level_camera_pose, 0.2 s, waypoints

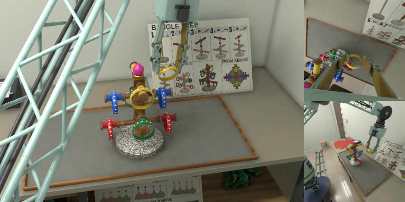R 60 622 1101, -12 98 -18, 91 18 37, 70. Camera 1642, 1 57 82, 100 -1 0
R515656525488598482591518537070

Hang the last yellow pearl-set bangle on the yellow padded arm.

R507653528496595470594513530061
